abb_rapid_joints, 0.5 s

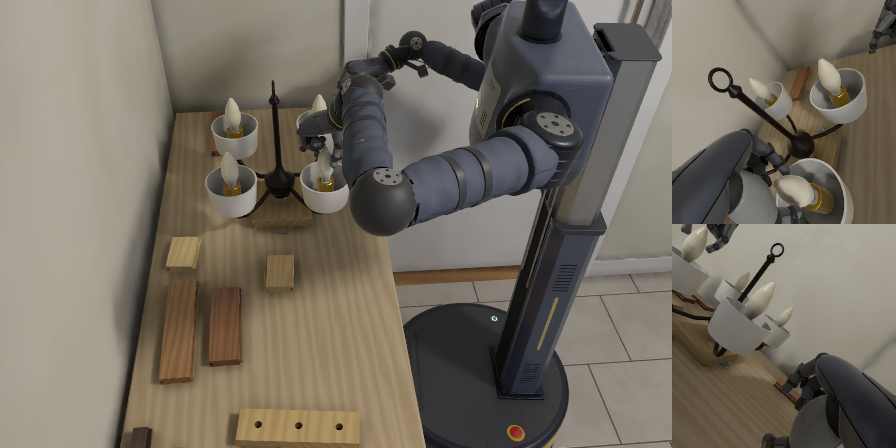R joints -29 24 35 131 79 -55 -41, 393 -324 962, 47 24 -85, 76 38 53, 32, tips 15 14 124, 15 79 126, 6 44 74, -10 40 66, -21 39 60. L joints 100 38 -96 127 65 -63 59, 437 28 1065, -1 0 -100, -78 62 1, 21, tips 12 -21 125, 17 -69 126, 7 -45 70, -10 -42 61, -21 -41 56. Torso joints 740. Base. Camera 390 1093 1894, 2 -72 -69, -100 -2 0
T_ROB_R: MoveAbsJ [-29.1,23.6,35.0,130.7,78.6,-54.8,-40.7], vmax, fine, tool0;
T_ROB_R: g_MoveTo 32.1;
T_ROB_R: Set_thumb [15.2,14.4,124.1];
T_ROB_R: Set_index [15.3,79.4,125.5];
T_ROB_R: Set_middle [6.3,43.6,74.4];
T_ROB_R: Set_ring [-9.9,40.4,66.0];
T_ROB_R: Set_little [-21.5,39.3,59.7];
T_ROB_L: MoveAbsJ [99.9,37.9,-96.4,127.4,65.1,-63.4,59.2], vmax, fine, tool0;
T_ROB_L: g_MoveTo 20.6;
T_ROB_L: Set_thumb [12.1,-21.3,124.7];
T_ROB_L: Set_index [17.3,-69.0,125.9];
T_ROB_L: Set_middle [6.5,-44.8,69.6];
T_ROB_L: Set_ring [-10.0,-42.3,61.4];
T_ROB_L: Set_little [-21.3,-40.7,55.9];
Set_torso [739.8];
Set_base [0.0,0.0,0.0];

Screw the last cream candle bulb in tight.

T_ROB_R: MoveAbsJ [-29.1,23.6,35.0,130.7,78.5,-54.8,-40.6], vmax, fine, tool0;
T_ROB_R: Set_thumb [15.4,14.3,124.1];
T_ROB_R: Set_middle [6.1,43.5,74.6];
T_ROB_R: Set_ring [-10.0,40.2,65.5];
T_ROB_R: Set_little [-21.1,39.6,59.6];
T_ROB_L: MoveAbsJ [99.9,38.0,-96.4,127.4,65.1,-63.4,59.2], vmax, fine, tool0;
T_ROB_L: g_MoveTo 0.0;
T_ROB_L: Set_thumb [12.3,-41.5,120.0];
T_ROB_L: Set_index [17.9,-47.8,120.4];
T_ROB_L: Set_middle [6.5,-44.8,69.3];
T_ROB_L: Set_ring [-10.0,-42.3,60.9];
T_ROB_L: Set_little [-21.2,-40.8,55.6];
Set_base [-0.1,0.0,0.0];
